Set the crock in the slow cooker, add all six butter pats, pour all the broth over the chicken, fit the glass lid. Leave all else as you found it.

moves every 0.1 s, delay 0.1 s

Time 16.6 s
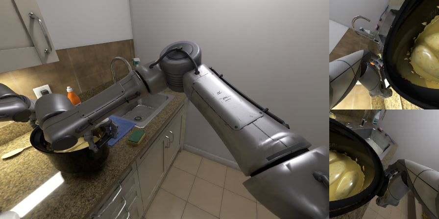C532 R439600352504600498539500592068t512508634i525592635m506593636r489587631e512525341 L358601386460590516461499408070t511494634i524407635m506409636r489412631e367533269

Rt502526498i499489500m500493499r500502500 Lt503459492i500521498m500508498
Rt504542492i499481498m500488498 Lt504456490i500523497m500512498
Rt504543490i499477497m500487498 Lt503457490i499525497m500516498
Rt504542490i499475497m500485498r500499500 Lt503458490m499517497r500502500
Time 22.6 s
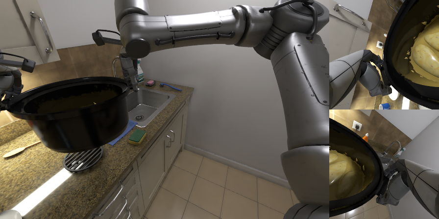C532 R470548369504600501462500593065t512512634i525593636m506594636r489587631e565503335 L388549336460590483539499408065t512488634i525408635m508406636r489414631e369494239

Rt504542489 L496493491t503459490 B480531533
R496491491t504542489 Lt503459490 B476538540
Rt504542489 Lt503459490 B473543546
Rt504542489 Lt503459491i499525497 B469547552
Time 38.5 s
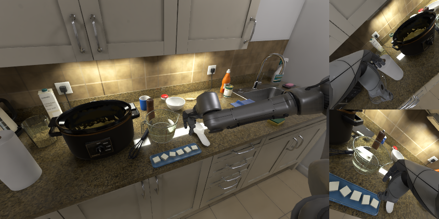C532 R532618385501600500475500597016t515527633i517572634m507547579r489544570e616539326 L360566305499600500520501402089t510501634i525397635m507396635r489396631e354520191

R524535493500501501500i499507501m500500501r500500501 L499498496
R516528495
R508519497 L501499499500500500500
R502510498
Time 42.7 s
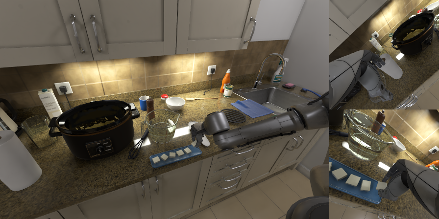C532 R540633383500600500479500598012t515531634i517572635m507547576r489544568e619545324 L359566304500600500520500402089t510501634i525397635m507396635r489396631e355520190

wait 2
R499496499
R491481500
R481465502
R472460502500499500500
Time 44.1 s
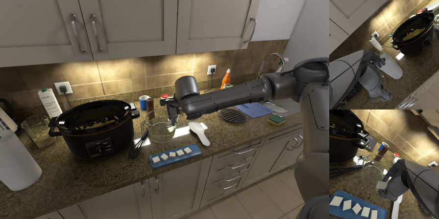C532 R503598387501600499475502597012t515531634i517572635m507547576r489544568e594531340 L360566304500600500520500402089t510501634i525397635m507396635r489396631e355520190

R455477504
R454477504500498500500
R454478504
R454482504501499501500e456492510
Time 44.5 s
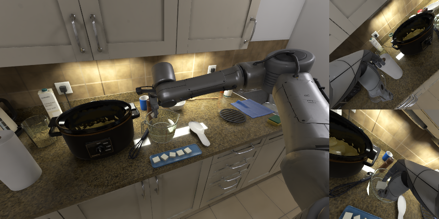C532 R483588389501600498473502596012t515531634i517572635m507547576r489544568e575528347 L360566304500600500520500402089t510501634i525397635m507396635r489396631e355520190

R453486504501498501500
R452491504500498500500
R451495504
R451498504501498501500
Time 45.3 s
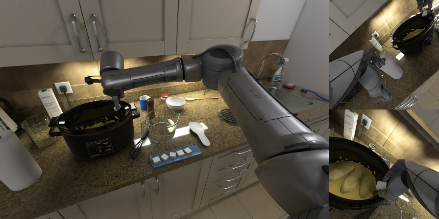C532 R439584393502600497469503595012t515531634i517572635m507547576r489544568e533529350 L360566304500600500520500402089t510501634i525397635m507396635r489396631e355520190

R472528504498499500500
R482533503496499499500
R491535502494500498500
R498533502492500498500e482519496
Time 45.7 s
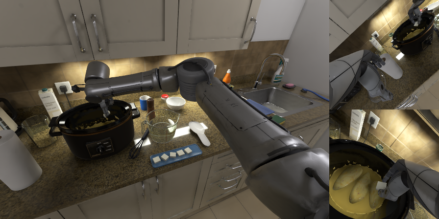C532 R428597395504599491467510594012t515531634i517572635m507547576r489544568e520539348 L360566304500600500520500402089t510501634i525397635m507396635r489396631e356520190

R501528501492500498500
R502520500494500498500
R502513500497500499500
R501505499499500500500t500498500i500502501m500500501
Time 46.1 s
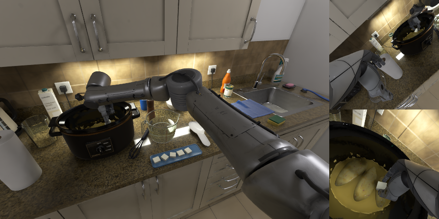C532 R427608395507598480468521592012t515531634i517572635m507547576r489544568e516544347 L360566304500600500519500402089t510501634i525397635m507396635r489396631e355520190

R502501499t499492500i500508501m500500502r500500502
Rt498488500i500511500m500500502r500500503
Rt498490500m500500502r500500503
Rt499494500m500501503
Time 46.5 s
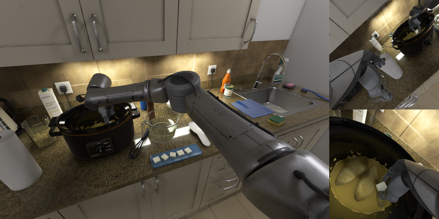C532 R427609395507598480468522592025t514522634i517581635m507546578r489544570e515545347 L360566304500600500520500402089t510501634i525397635m507396635r489396631e355520190

hold
hold
hold
hold
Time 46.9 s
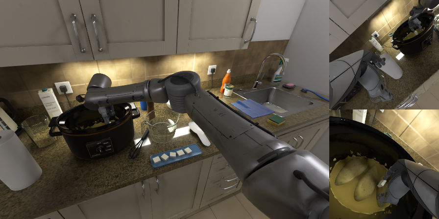C532 R427609395507598480468522592031t513518634i517583635m507547580r489544571e516545347 L360566304500600500520500402089t510501634i525397635m507396635r489396631e355520190

R502498500
hold
hold
hold
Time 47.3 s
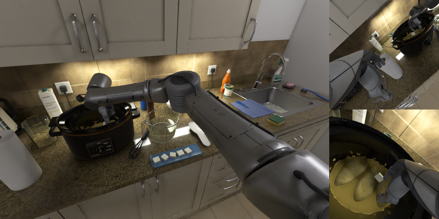C532 R427609395507598480468522592031t513518634i517583635m507547580r489544571e515545347 L360566304500600500519500402089t510501634i525397635m507396635r489396631e355520190

hold
hold
R503499498
hold
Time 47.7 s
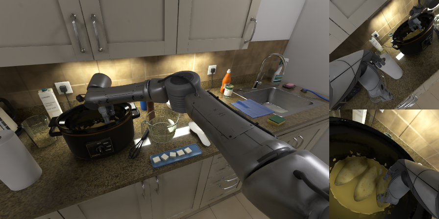C532 R427609395507598480468522592031t513518634i517583635m507547580r489544571e516544347 L360566304500600500519500402089t510501634i525397635m507396635r489396631e355520190

hold
hold
R503481498506500502500
R506463497512500504500t501503500i500499500
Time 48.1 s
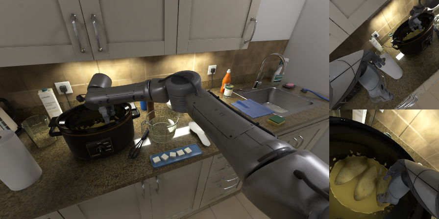C532 R427609395507598481468521593031t513518634i517583635m507547580r489544571e518543348 L360566304500600500519500402089t510501634i525397635m507396635r489396631e355520190

R513456495512500505500
R520459494508499504500t501505499i500498500m500500498r500500498e527476504
R528465495504499502500t500501500i499500500m500499500r500499500
R535472495501498500500t500501500i500499500r500500501
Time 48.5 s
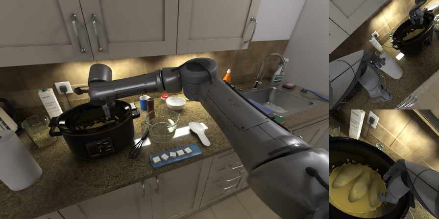C532 R433591394501600497467503594026t514522634i517582635m507547579r489544570e532532350 L360566304500600500519500402089t510501634i525397635m507396635r489396631e355520190

R542481494500497500500t500501500i500498500m500500499r500500499
R547488493500497500500t500499500i500499500m500501500r500501500
R550494492500496500500t500502500i500498500m500500499r500500499e547494500
R551498492499496500500t500499500i500500501m500500501r500500501e549495497
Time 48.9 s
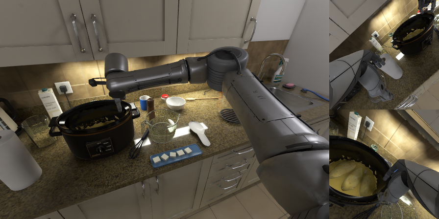C532 R451583391500600499463501593025t514522634i516581635m507547579r489544571e553527350 L360566304500600500519500402089t510501634i525397635m507396635r489396631e355520190

R552503492499496499500e549499495
R551506492499495499500e548502493
R549511493499495500500t500499500i500500499e547505491
R548516493500496500500
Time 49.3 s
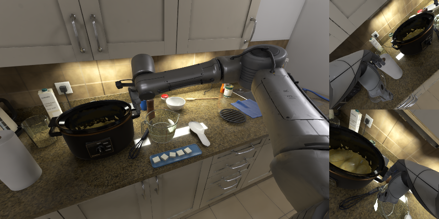C532 R473585388500600499457501590026t514521634i516581636m507547580r489543571e575527347 L360566304500600500519500402089t510501634i525397635m507396635r489396631e355520190

R548521493500496500500
R547523493499496500500
R546524493499496500500
R545525493500496500500
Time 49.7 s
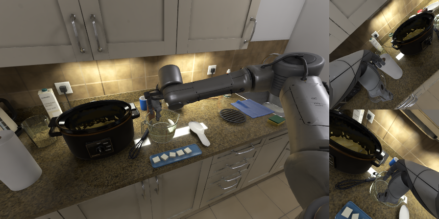C532 R493594385500600499451501587026t514521634i516581635m507547580r489544571e595533340 L360566304500600500519500402089t510501634i525397635m507396635r489396631e355520190

R543526493500496500500
R541528493500496500500e530507481
R539531494500497500500
R538533494500498500500
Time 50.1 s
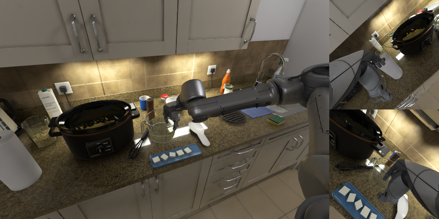C532 R511607382500600500446500584026t514521634i516581635m507547580r489544571e610537331 L360566304500600500519500402089t510501634i525397635m507396635r489396631e355520190

R536535494500498500500
R533536494500498500500
R526535495500498500500
R519531496
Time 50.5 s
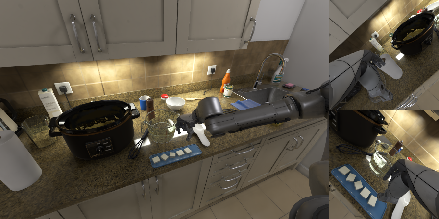C532 R526623380500600500443500582026t514521634i516581635m507547580r489544571e618542325 L359566304500600500519500402089t510501634i525397635m507396635r489396631e354520190

R511523497
R505515498
R502507499
hold
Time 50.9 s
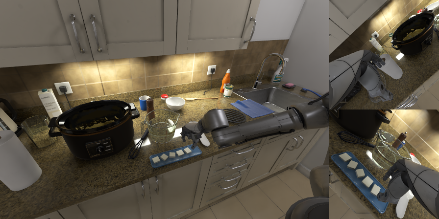C532 R530632379500600500443500582026t514521634i516581635m507547580r489544571e619546324 L359566304500600500519500402089t510501634i525397635m507396635r489396631e354520190

hold
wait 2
R499499500
hold
hold
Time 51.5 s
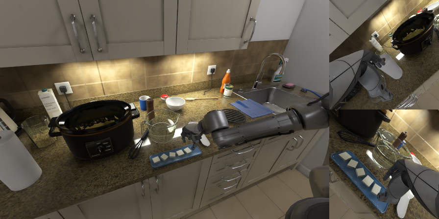C532 R530632379500600500443500582026t514521634i516581635m507547580r489544571e619546324 L359566304500600500520500402089t510501634i525397635m507396635r489396631e355520190

R500499499
hold
hold
R501508497500501500500t500501500i500498500
R501517495500502500500t500503500m500500499r500500499
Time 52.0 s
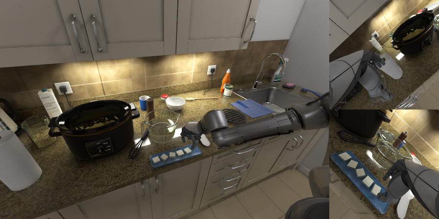C532 R530633379500600500443500582026t514521634i516581635m507547580r489544571e619547325 L360566304500600500519500402089t510501634i525397635m507396635r489396631e355520191

R501518496t500501500i500500501m500500501r500500501e495511505
R501515497500501500500t500501500i500499500m500500501r500500501
R501511498t500502500i500497500m500500499r500500499
R501507499t500499500i500499500m499500500r500500499
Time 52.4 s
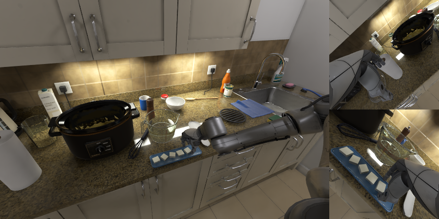C532 R530640378500600500445500583023t514523634i517579635m507547580r489544571e618551326 L360566304500600500519500402089t510501634i525397635m507396635r489396631e355520190

R500502499t500499500m500500501
Rm500500501r500500501
Rt500501500i499498500
Rt501504500i500495500
Ri500495500
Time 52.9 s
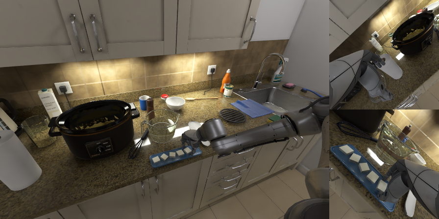C532 R530641378500600500445500583022t514524634i516578636m507547580r489543572e618551326 L360566304500600500519500402089t510501634i525397635m507396635r489396631e355520190

Rt501504501i500495500
Rt500499500i500499499
Rt500502499i500496499m500500498r500500498
Rt500503499i500495499m500500497r500500497
Rm500500497
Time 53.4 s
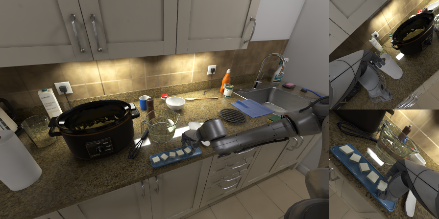C532 R530641378500600500445500583017t515527634i517573635m507547579r489544570e618551326 L360566304500600500519500402089t510501634i525397635m507396635r489396631e355520190

Rm500500498r500500498
hold
Rt500502500m500500499
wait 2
R501496499
R501491499
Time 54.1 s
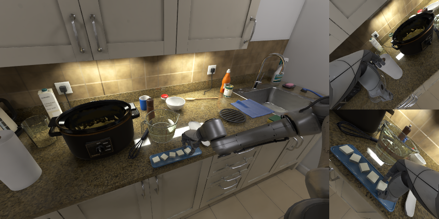C532 R530641378500600500445500583015t515528634i516571635m507547576r489544568e618551326 L360566304500600500519500402089t510501634i525397635m507396635r489396631e355520190

R500485499
R500482499
R500484499
R500487499
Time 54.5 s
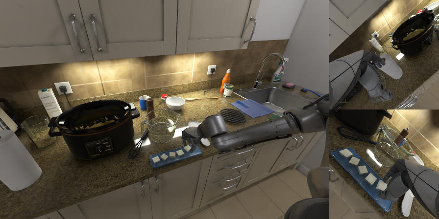C532 R530635378500600500445500583015t515528634i516571635m507547576r489544568e619547324 L360566304500600500519500402089t510501634i525397635m507396635r489396631e355520190

hold
hold
R501499499
hold
R499496499
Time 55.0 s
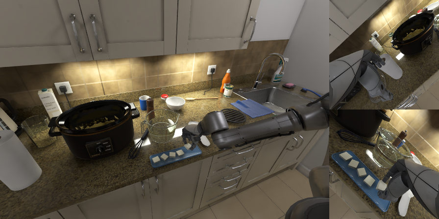C532 R530632378500600500445500583015t515528634i516571635m507547576r489544568e619546324 L359566304500600500519500402089t510501634i525397635m507396635r489396631e355520190

R491481501500501500500
R481464502
R472459502500502500500e484483513
R467460503500503499500
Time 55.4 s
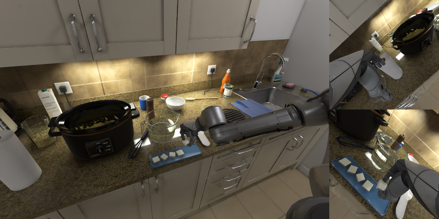C532 R524622379500600500446500584015t515528634i516571635m507547576r489544568e615541327 L359566304500600500520500402089t510501634i525397635m507396635r489396631e354520190

R465462504500503499500
R464463504500502500500
R462465504500502500500
R460467504500503500500
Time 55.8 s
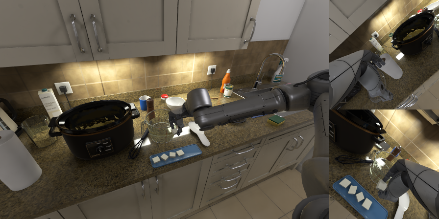C532 R509606381500600499449501586015t515528634i516571635m507547576r489544568e604536335 L360566304500600500520500402089t510501634i525397635m507396635r489396631e355520190

R458470504500504500500e461487521
R457472504500504500500
R456473505500503500500
R456474505500503500500
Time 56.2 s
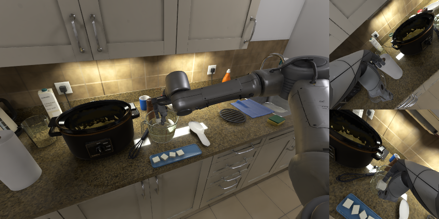C532 R490593383500600499454501589015t515528634i516571635m507547576r489544568e587531344 L360566304500600500520500402089t510501634i525397635m507396635r489396631e355520190

R455476505500504500500
R455480505500504500500e451491512
R453485505500503500500e449493510
R452491505501503500500e447498508
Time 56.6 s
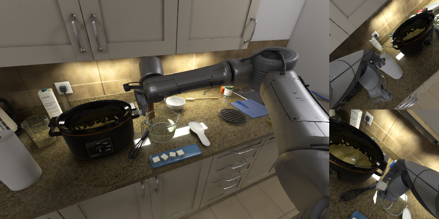C532 R469584386501600497459503591015t515528634i516571635m507547576r489544568e566527349 L360566304500600500520500402089t510501634i525397635m507396635r489396631e355520190

R451496506501503500500e445503506
R451499506501503500500e445505503
R453504506501504501500e447507500
R456510505500503501500e450511498
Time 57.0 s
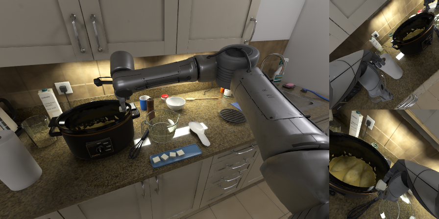C532 R447583389502600497464503593015t515528634i516571635m507547576r489544568e542528350 L360566304500600500520500402089t510501634i525397635m507396635r489396631e355520190

R464519504499502500500
R473527504498502500500
R484534504496501499500
R492536503494500498500
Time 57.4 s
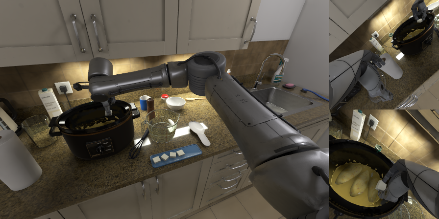C532 R432592391503600493467507594015t515528634i516571635m507547576r489544568e527535349 L360566304500600500520500402089t510501634i525397635m507396635r489396631e355520190

R498535502492500498500
R501529501492501498500e485518498
R502521500494501498500e488511497
R501512500497500499500
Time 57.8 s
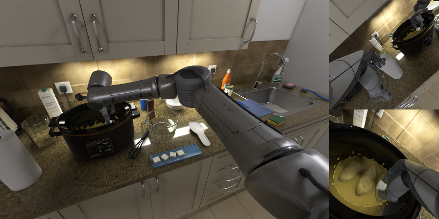C532 R430607391507598481468520593015t515528634i516571635m507547576r489544568e521542348 L360566304500600500519500402089t510501634i525397635m507396635r489396631e355520190

R502505500t500499500i500502500m500500501
Rt499493500i500509501m500500502r500500502
Rt499490500i500513501m500500502r500500503
Rt499491500m500500502r500500503
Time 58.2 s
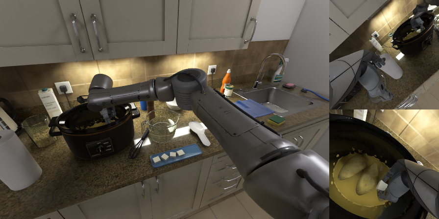C532 R430609391507598480468522592022t514524634i517577636m507547578r489543569e520543349 L360566304500600500519500402089t510501634i525397635m507396635r489396631e355520190

Rm500500502
hold
hold
hold
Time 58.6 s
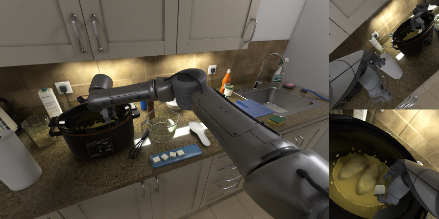C532 R430609391507598480468521592032t513517634i516584636m507547580r489544571e520543349 L360566304500600500519500402089t510501634i525397635m507396635r489396631e355520190

hold
hold
hold
hold
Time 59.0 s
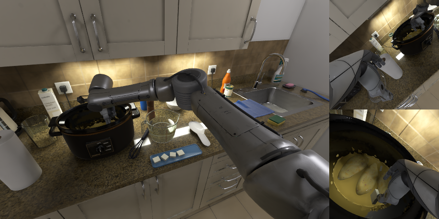C532 R430609391507598480468521592032t513517634i516584636m507547580r489544571e520543349 L360566304500600500519500402089t510501634i525397635m507396635r489396631e355520190

hold
hold
hold
R503499499
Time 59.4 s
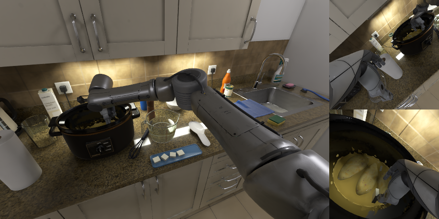C532 R430609391507598480468521592032t513517634i516584636m507547580r489544571e520543349 L360566304500600500519500402089t510501634i525397635m507396635r489396631e355520190

hold
hold
hold
hold
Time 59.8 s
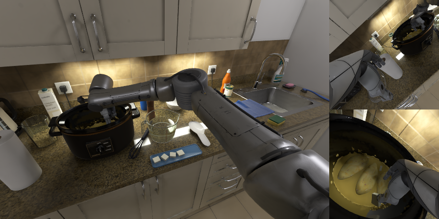C532 R430609391507598480468521592032t513517634i516584636m507547580r489544571e521543349 L360566304500600500519500402089t510501634i525397635m507396635r489396631e355520190

hold
hold
hold
hold
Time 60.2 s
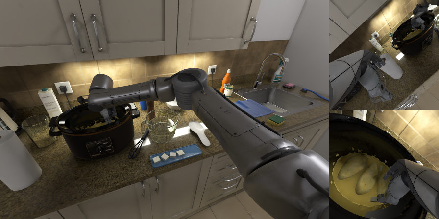C532 R430609391507598480468521592032t513517634i516584636m507547580r489544571e521543349 L360566304500600500519500402089t510501634i525397635m507396635r489396631e355520190

hold
hold
hold
hold
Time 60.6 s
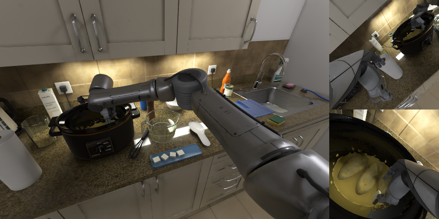C532 R430609391507598480468521592032t513517634i516584636m507547580r489544571e521543349 L360566304500600500519500402089t510501634i525397635m507396635r489396631e355520190

hold
hold
hold
hold
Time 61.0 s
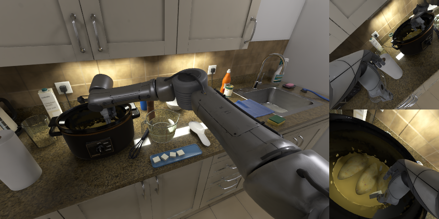C532 R430609391507598480468521592032t513517634i516584636m507547580r489544571e521543349 L360566304500600500519500402089t510501634i525397635m507396635r489396631e355520190

hold
hold
hold
hold
